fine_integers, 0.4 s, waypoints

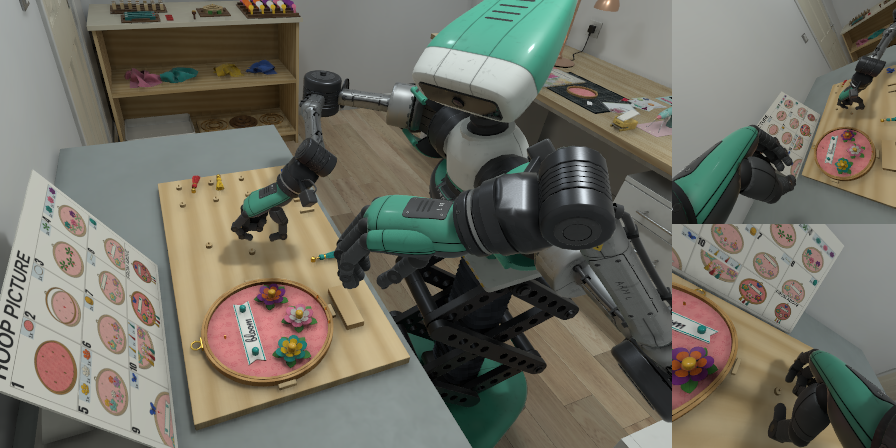R 539 -17 880, 4 1 -100, 99 -12 4, 19, tips 17 23 107, 17 70 107, 6 43 74, -10 41 65, -22 40 58. L 440 383 1157, 20 -17 -97, -77 59 -26, 12, tips 15 -33 125, 21 -60 125, 4 -60 126, -12 -61 122, -28 -63 109. Base. Camera 583 724 1504, -21 -76 -61, -97 22 6
53872,-1750,87960,23386,20662,509,1905,1697,2281,10683,1687,7027,10746,610,4344,7399,-965,4061,6524,-2160,3963,5831,44024,38267,115685,-13325,27022,-3623,1196,1472,-3326,12471,2105,-6013,12533,412,-6033,12565,-1247,-6114,12175,-2752,-6302,10931,0,0,0

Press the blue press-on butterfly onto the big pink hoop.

48998,-16291,87894,21927,22002,729,1910,1691,2279,10683,1684,7032,10741,654,4320,7432,-965,4062,6629,-2071,3861,5996,43996,38241,115660,-13326,27023,-3596,1210,1460,-3291,12461,2103,-6011,12560,413,-6047,12571,-1249,-6075,12178,-2733,-6338,10930,-15,-18,-5
